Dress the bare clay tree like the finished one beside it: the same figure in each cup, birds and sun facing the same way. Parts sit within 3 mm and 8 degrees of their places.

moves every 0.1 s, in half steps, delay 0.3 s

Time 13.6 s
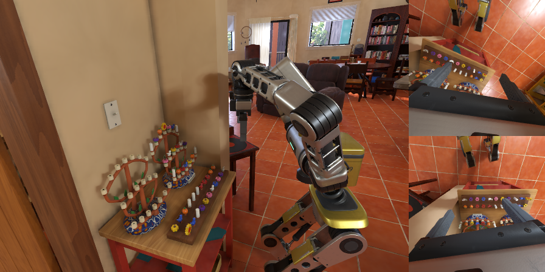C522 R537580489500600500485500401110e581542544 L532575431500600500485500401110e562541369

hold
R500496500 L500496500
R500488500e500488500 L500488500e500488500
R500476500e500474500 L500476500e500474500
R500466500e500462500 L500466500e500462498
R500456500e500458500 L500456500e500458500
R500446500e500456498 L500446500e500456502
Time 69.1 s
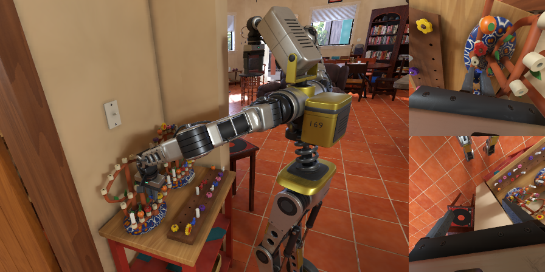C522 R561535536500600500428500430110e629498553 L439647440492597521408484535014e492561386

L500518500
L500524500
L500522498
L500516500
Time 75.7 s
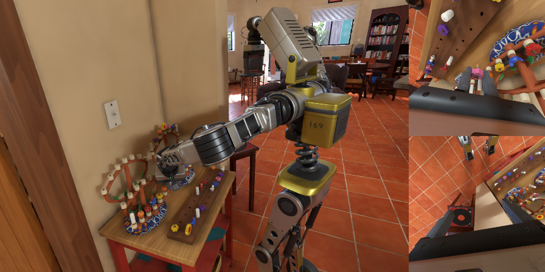C522 R561535536500600500428500430110e629498553 L457637444493591542402500483026e505557372

L419468453498464502500e495502506
L413468452500466500500e489502509
L413470450500470500500e482502516
L413470448500476500500e478504520
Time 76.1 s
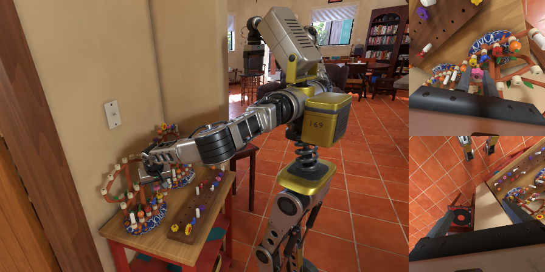C522 R561535536500600500428500430110e629498553 L441631434482591538410500457026e505557372

L421476453500482502500
L432486460500486502500
L451498473500490502500
L474514483
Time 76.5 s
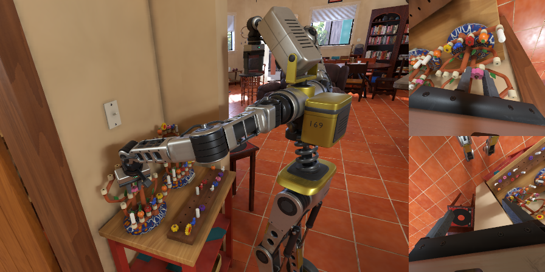C522 R561535536500600500428500430110e629498553 L423625423476591534419501441026e500558376

L491520493498498500500
hold
hold
hold
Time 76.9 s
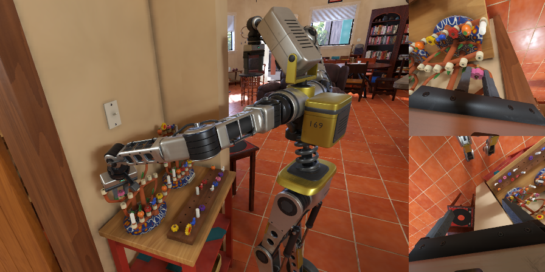C522 R561535536500600500428500430110e629498553 L416626419474591533422500437026e497558380

L500514500
L500528500
L502528500
L500520500
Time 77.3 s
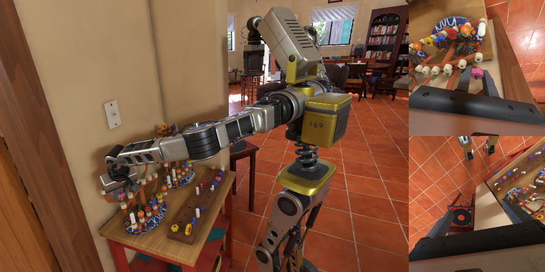C522 R561535536500600500428500430110e629498553 L416628419474591533422500437026e497559381

L500510500
hold
hold
L502508500
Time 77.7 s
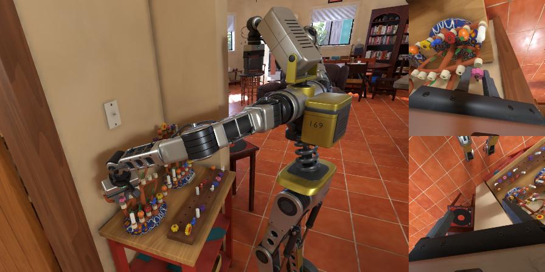C522 R561535536500600500428500430110e629498553 L416632419474591533422500437026e496559382

L500514500
L500512500
L500506500500500500510
L500502500500500500505
hold
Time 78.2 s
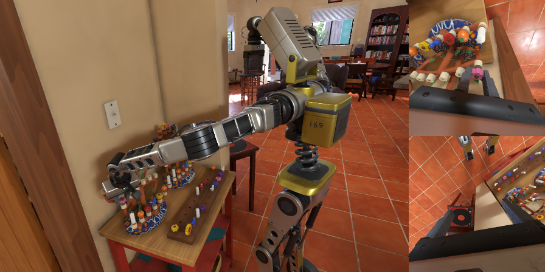C522 R561535536500600500428500430110e629498553 L416634419474591533422500437026e495559382

hold
L500496498
L507478493
L518462486
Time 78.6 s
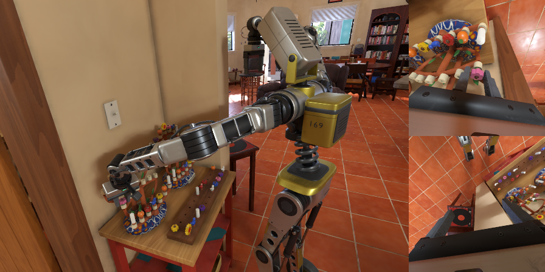C522 R561535536500600500428500430110e629498553 L416635419474591533422500437031e495559382

L544470485498500498500
L572492488496500498500
L587518493494500495500
L593536498493500493500e546494463
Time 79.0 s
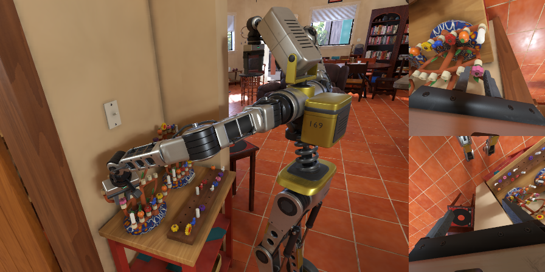C522 R561535536500600500428500430110e629498553 L419630417474591532422500437031e500558377

L595548500491500491500e537494472
L594550502491498491500e530492479
L590550502491498491500
L586552501493500493500
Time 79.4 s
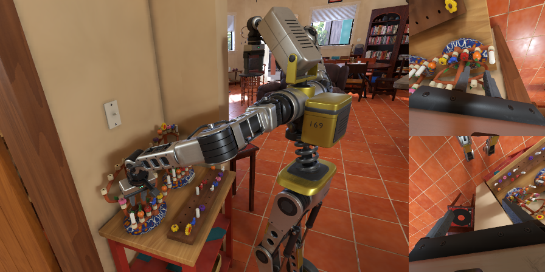C522 R561535536500600500428500430110e629498553 L437634416477593528422500437031e510556369

L574552500495500493500
L558550500496500496500
L534544502496500498500
L516536502
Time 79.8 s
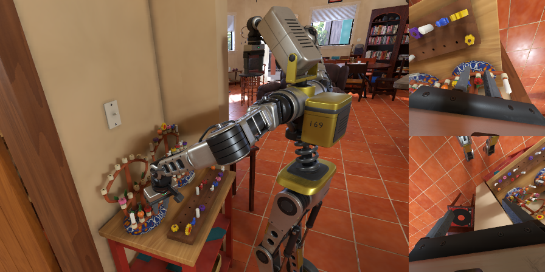C522 R561535536500600500428500430110e629498553 L458647416482596521423500436031e514554366

L504522500
hold
hold
hold
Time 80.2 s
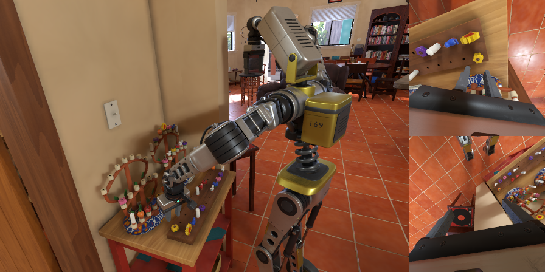C522 R561535536500600500428500430110e629498553 L463654417483597520423500436031e511554368

L500530500
L500558500
L500558500
L500542500
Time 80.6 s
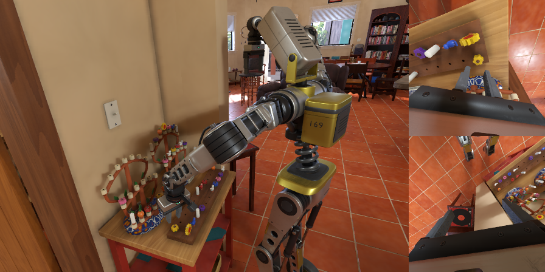C522 R561535536500600500428500430110e629498553 L463657417483597520423500436031e510554369

L500528498500502500500
L500518498
L500510500
hold
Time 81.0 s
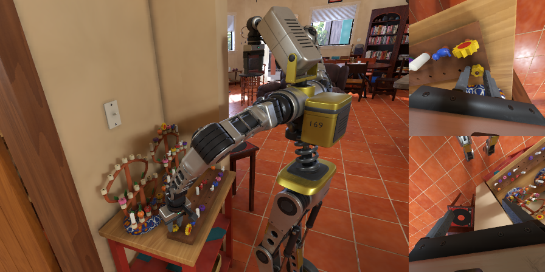C522 R561535536500600500428500430110e629498553 L463667416484597520423500437031e504557374

hold
L500500500500500500491
hold
hold
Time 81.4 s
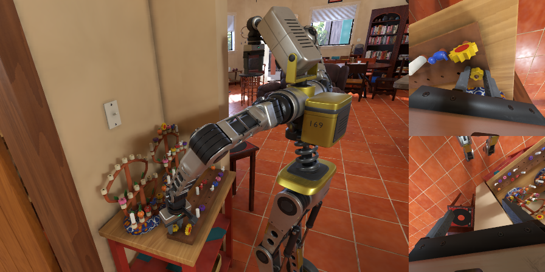C522 R561535536500600500428500430110e629498553 L463668416484597520422500437031e503557374

hold
L500496500
L500476500
L498450502e533488471
L491426505e544486469
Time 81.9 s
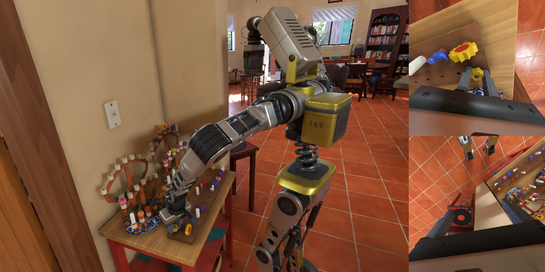C522 R561535536500600500428500430110e629498553 L463668416484597520422500437026e503557374

L478412514e539490472
L461412524e517496490
L444418534e496506502
L435426539
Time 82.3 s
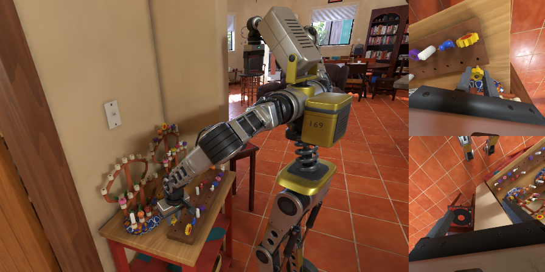C522 R561535536500600500428500430110e629498553 L460651418483597520422500437026e511555368

L429428543
L427432542
L427434542
L427438542
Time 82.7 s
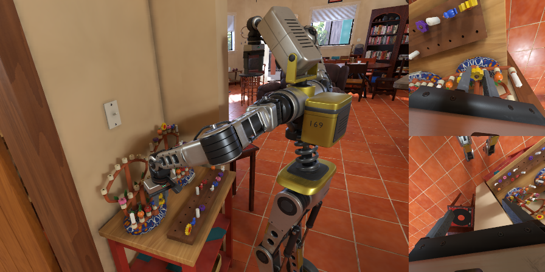C522 R561535536500600500428500430110e629498553 L448636426484597520422500437026e507556371

L429442543
L435454539
L444470532
L466496520
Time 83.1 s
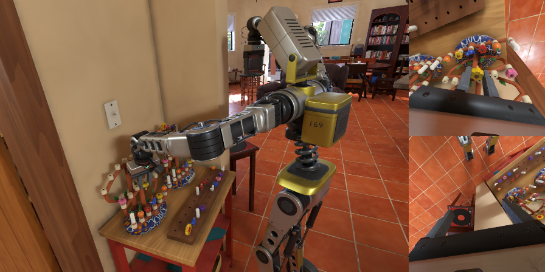C522 R561535536500600500428500430110e629498553 L432623435484597520422500437026e497558380

L485516508
L496518502
hold
hold
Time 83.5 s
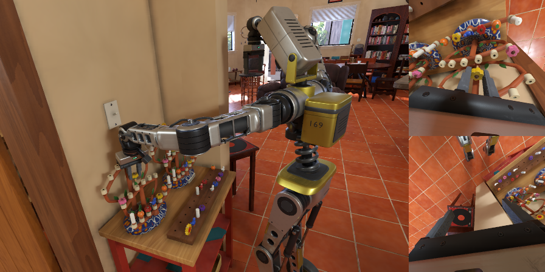C522 R561535536500600500428500430110e629498553 L424621440484597520422500437026e491558387

hold
L500512500
L500526500
L500526500
L502520498
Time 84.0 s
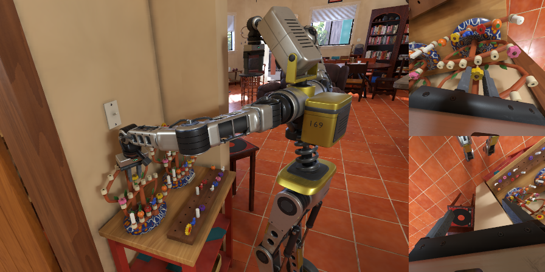C522 R561535536500600500428500430110e629498553 L424622440484597520422500437026e491558387

L502510500
hold
hold
hold
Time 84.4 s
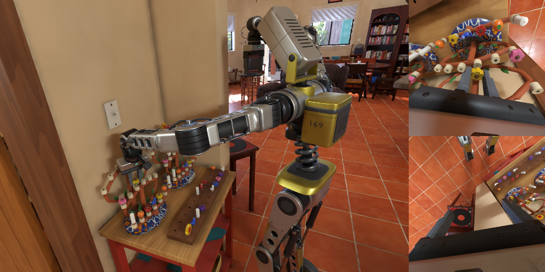C522 R561535536500600500428500430110e629498553 L424627440484597520422500437026e491559388

L500508500
L500516500
L500514500
L500506500500500500510
L500500500500500500505
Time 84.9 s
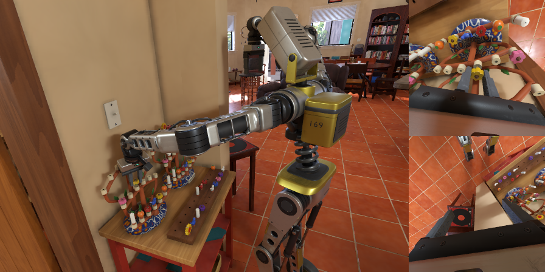C522 R561535536500600500428500430110e629498553 L424628440484597520422500437026e490559388

hold
hold
L500496500
L500474500
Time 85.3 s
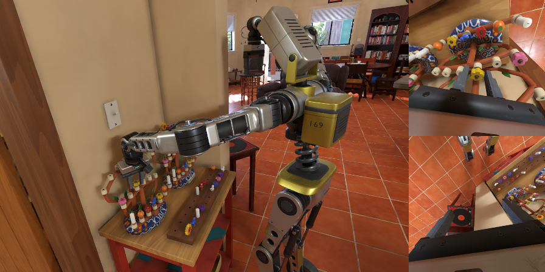C522 R561535536500600500428500430110e629498553 L424629440484597520422500437031e490559388

L506452503
L530454523502504500500
L557472546502508502503
L576498561502512502500
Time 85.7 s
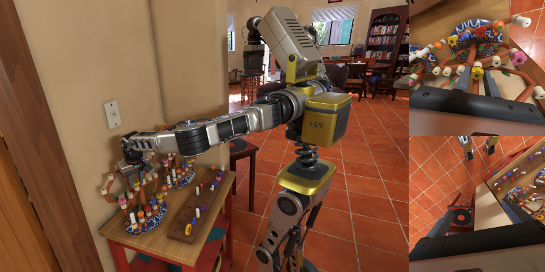C522 R561535536500600500428500430110e629498553 L424626440484597520422500437031e491559387

L583518567504514502500
L585532568506516503500
L583536567506520503500
L583536567508524503500
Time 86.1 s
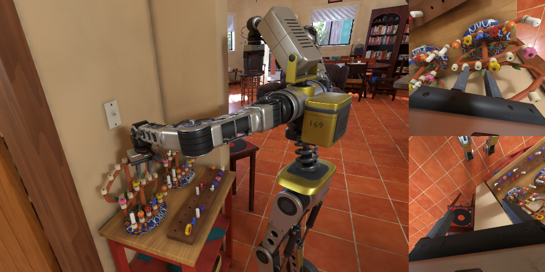C522 R561535536500600500428500430110e629498553 L437622450483596522418499442034e493558384

L583538567508524503500
L583540565508524501500
L581540567508526501500
L581542565508524503500e476512534
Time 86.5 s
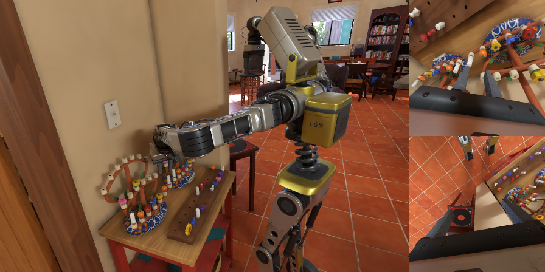C522 R561535536500600500428500430110e629498553 L455629464485594529411500455034e492559386

L581542565508520503500e473510543
L579542565508518501500e472516551
L578546561506514501500e474526556
L571546554504512500500e478532556
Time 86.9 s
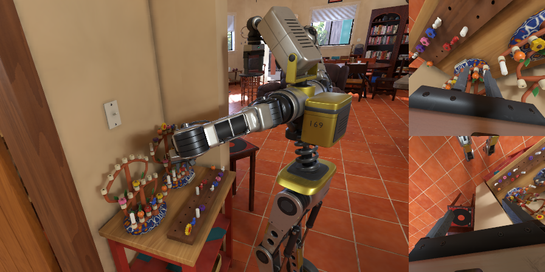C522 R561535536500600500428500430110e629498553 L473638479489592537404500472034e488562393

L558542544502508500500
L535540528502504500500
L517538514500502500500
L506524503500502500500
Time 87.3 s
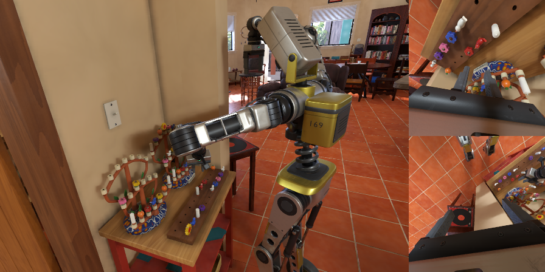C522 R561535536500600500428500430110e629498553 L488648491493591541402500482034e483569405

hold
hold
hold
hold
